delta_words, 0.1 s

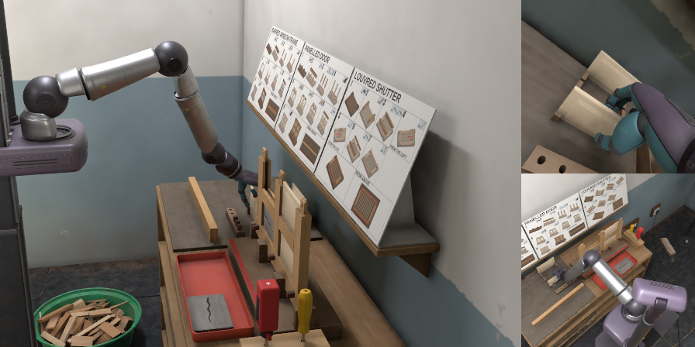R 3 804 1884, 15 99 5, 96 -15 23, 42, tips 15 18 124, 24 75 125, 6 75 125, -10 40 66, -22 39 60. Camera 1653, 1 35 94, 100 -3 0

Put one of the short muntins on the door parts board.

R up 6 open 1t500500500i500499500m500499499r500500500l500500500
